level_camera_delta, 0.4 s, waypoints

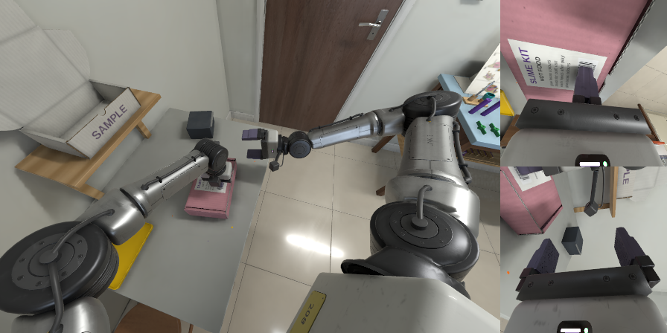R -7 465 373, -99 14 10, -14 -99 1, 94. L -110 556 274, 0 100 0, 100 0 -9, 0. Base. Camera 636, 0 85 52, 100 0 0

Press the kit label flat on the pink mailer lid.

R500500500 L498486493500500500540 B500500500
